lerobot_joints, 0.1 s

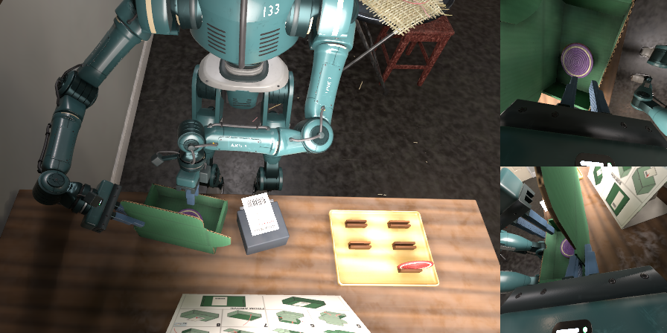R joints 38 44 -32 75 104 -80 -75, 520 -226 147, 8 81 -59, 99 -10 -1, 7. L joints 58 -4 -77 86 41 -95 -18, 428 -112 107, 28 -4 -96, -95 14 -28, 24. Torso joints 428. Base. Camera 814 25 939, -51 2 -86, -5 100 5
{"right_j1.pos": 38.4, "right_j2.pos": 43.8, "right_j3.pos": -31.6, "right_j4.pos": 75.4, "right_j5.pos": 104.3, "right_j6.pos": -79.9, "right_j7.pos": -74.9, "right_grip.pos": 6, "left_j1.pos": 58.1, "left_j2.pos": -3.7, "left_j3.pos": -77.2, "left_j4.pos": 85.5, "left_j5.pos": 40.7, "left_j6.pos": -95.4, "left_j7.pos": -18.3, "left_grip.pos": 22, "t1.pos": 427.8, "forward.pos": 0.0, "left.pos": 0.0, "turn_left.pos": 0.0}

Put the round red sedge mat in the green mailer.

{"right_j1.pos": 38.3, "right_j2.pos": 43.8, "right_j3.pos": -31.5, "right_j4.pos": 75.5, "right_j5.pos": 104.4, "right_j6.pos": -79.9, "right_j7.pos": -74.9, "right_grip.pos": 0, "left_j1.pos": 60.2, "left_j2.pos": 3.2, "left_j3.pos": -75.0, "left_j4.pos": 94.4, "left_j5.pos": 43.8, "left_j6.pos": -99.5, "left_j7.pos": -16.7, "left_grip.pos": 22, "t1.pos": 427.9, "forward.pos": 0.0, "left.pos": -0.1, "turn_left.pos": 0.0}
